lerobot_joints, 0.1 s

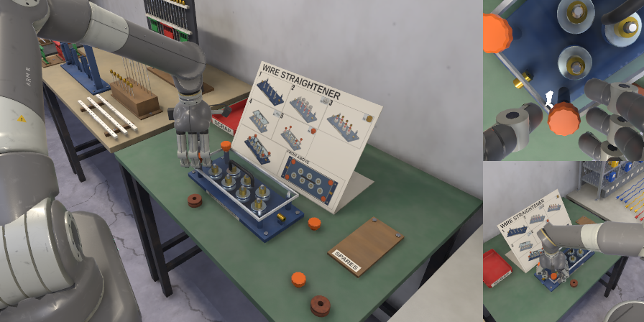R joints -83 53 -52 96 31 66 115, 457 422 92, 0 0 -100, -50 -86 0, 42, tips 0 -33 176, 30 28 178, 0 33 178, -30 28 178. Torso joints 768. Base. Camera 161 -420 725, 37 71 -60, 87 -48 -4
{"j1.pos": -82.8, "j2.pos": 53.0, "j3.pos": -51.6, "j4.pos": 96.2, "j5.pos": 30.9, "j6.pos": 65.7, "j7.pos": 115.3, "grip.pos": 28, "thumb_x.pos": 0.0, "thumb_y.pos": -32.8, "thumb_z.pos": 175.9, "index_x.pos": 30.3, "index_y.pos": 28.1, "index_z.pos": 177.7, "middle_x.pos": 0.0, "middle_y.pos": 32.8, "middle_z.pos": 178.3, "ring_x.pos": -30.3, "ring_y.pos": 27.6, "ring_z.pos": 177.6, "t1.pos": 767.7, "forward.pos": 0.0, "left.pos": 0.0, "turn_left.pos": 0.0}

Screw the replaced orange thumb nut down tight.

{"j1.pos": -78.7, "j2.pos": 49.2, "j3.pos": -44.7, "j4.pos": 96.2, "j5.pos": 25.3, "j6.pos": 61.7, "j7.pos": 92.1, "grip.pos": 27, "thumb_x.pos": 0.0, "thumb_y.pos": -33.8, "thumb_z.pos": 175.8, "index_x.pos": 30.3, "index_y.pos": 29.1, "index_z.pos": 177.8, "middle_x.pos": 0.0, "middle_y.pos": 31.2, "middle_z.pos": 178.2, "ring_x.pos": -30.3, "ring_y.pos": 30.1, "ring_z.pos": 178.0, "t1.pos": 767.6, "forward.pos": 0.0, "left.pos": 0.1, "turn_left.pos": 0.0}
